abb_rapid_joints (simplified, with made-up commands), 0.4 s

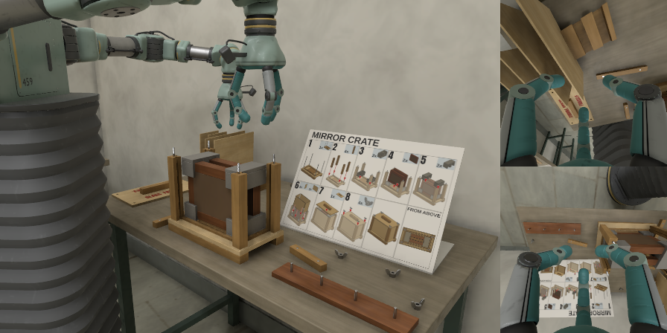R joints 101 17 -93 68 -119 115 84, 596 -92 1160, 0 0 -100, -34 94 0, 41, tips 0 -28 146, 25 14 146, -25 14 147. L joints 94 69 -101 75 -119 102 -58, 479 551 1043, -3 1 -100, 84 -54 -3, 65, tips 0 41 147, 35 -20 146, -35 -20 146. Torso joints 485. Base. Camera 603 -849 1261, -4 96 -26, 100 4 -1
T_ROB_R: MoveAbsJ [100.6,16.7,-92.9,67.9,-118.8,114.5,83.5], v10, fine, tool0;
T_ROB_R: g_MoveTo 40.8;
T_ROB_R: Set_thumb [0.0,-28.4,146.4];
T_ROB_R: Set_index [24.5,14.3,146.4];
T_ROB_R: Set_middle [-24.5,14.2,146.9];
T_ROB_L: MoveAbsJ [93.5,68.5,-100.9,74.9,-118.8,101.6,-58.1], v10, fine, tool0;
T_ROB_L: g_MoveTo 64.8;
T_ROB_L: Set_thumb [0.0,40.6,146.5];
T_ROB_L: Set_index [35.1,-20.0,146.2];
T_ROB_L: Set_middle [-34.9,-20.0,146.2];
Set_torso [485.3];
Set_base [0.0,0.0,0.0];

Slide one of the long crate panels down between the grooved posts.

T_ROB_R: MoveAbsJ [100.6,16.8,-92.9,68.1,-118.8,114.5,83.6], v10, fine, tool0;
T_ROB_R: g_MoveTo 40.7;
T_ROB_R: Set_thumb [0.0,-28.5,146.4];
T_ROB_R: Set_index [24.6,14.4,146.3];
T_ROB_R: Set_middle [-24.8,14.4,147.0];
T_ROB_L: MoveAbsJ [90.8,64.3,-101.7,54.5,-115.2,99.0,-76.9], v300, fine, tool0;
T_ROB_L: g_MoveTo 65.0;
T_ROB_L: Set_thumb [0.0,39.9,146.9];
T_ROB_L: Set_index [35.6,-19.8,146.2];
T_ROB_L: Set_middle [-35.3,-19.8,146.3];
